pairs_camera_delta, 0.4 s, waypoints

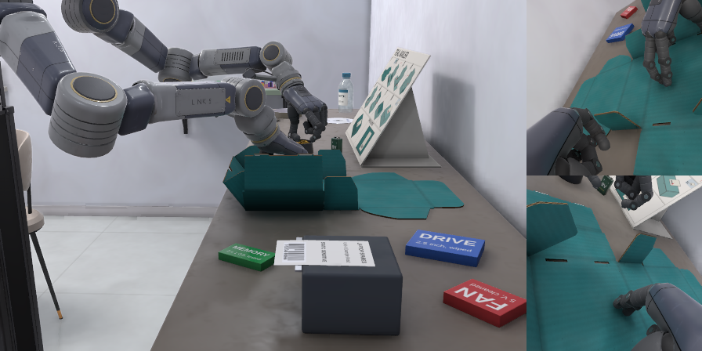R 35 30 1144, 1 95 31, 73 -22 65, 96, tips 16 -10 122, 23 106 124, 6 106 125, -10 40 66, -22 39 60. L 100 -75 1338, 9 98 16, -54 -8 84, 30, tips 16 -16 107, 16 -78 107, 6 -44 74, -10 -40 66, -22 -39 60. Base. Camera 342, -1 -97 -26

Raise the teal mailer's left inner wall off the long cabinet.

R: position x=-3 y=+15 z=+3 rotation rx=-0.1 ry=-0.4 rz=+1.2 thumb thumb_x=+3 thumb_y=+2 thumb_z=+0 index index_x=+0 index_y=+0 index_z=+0 middle middle_x=+0 middle_y=+1 middle_z=+0 ring ring_x=+0 ring_y=+0 ring_z=+0 little little_x=+0 little_y=+0 little_z=+0 | L: position x=-30 y=+33 z=+58 rotation rx=+1.7 ry=+0.0 rz=+1.9 grip=-1 thumb thumb_x=+0 thumb_y=+0 thumb_z=+0 index index_x=+0 index_y=+0 index_z=+0 middle middle_x=+0 middle_y=+0 middle_z=+0 ring ring_x=+0 ring_y=+0 ring_z=+0 little little_x=+1 little_y=+0 little_z=+0 | base forward=+0 left=+0 turn_left=+0.0
